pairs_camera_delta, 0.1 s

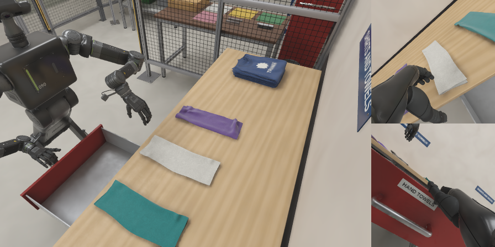R -719 218 1237, 62 73 28, 62 -25 -74, 0, tips 65 95 80, 23 80 105, 5 84 111, -13 78 106, -37 100 104. L -242 -22 1132, 0 70 72, -87 -35 34, 83, tips 15 3 124, 21 -96 125, 4 -96 125, -13 -96 122, -28 -97 106. Base. Camera 1761, 0 -69 -72

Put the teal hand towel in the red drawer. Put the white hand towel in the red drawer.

R: position x=-14 y=-1 z=-33 rotation rx=-0.2 ry=+0.1 rz=+0.0 thumb thumb_x=+0 thumb_y=+1 thumb_z=-1 index index_x=+0 index_y=+0 index_z=+0 middle middle_x=+0 middle_y=+0 middle_z=+0 ring ring_x=+0 ring_y=+0 ring_z=+0 little little_x=+0 little_y=+0 little_z=+0 | L: position x=+2 y=+1 z=-1 grip=+1 thumb thumb_x=+0 thumb_y=+0 thumb_z=+0 index index_x=+0 index_y=+0 index_z=+0 middle middle_x=+0 middle_y=+0 middle_z=+0 ring ring_x=+0 ring_y=+0 ring_z=+0 little little_x=+0 little_y=+0 little_z=+0 | base forward=+0 left=+0 turn_left=+0.0
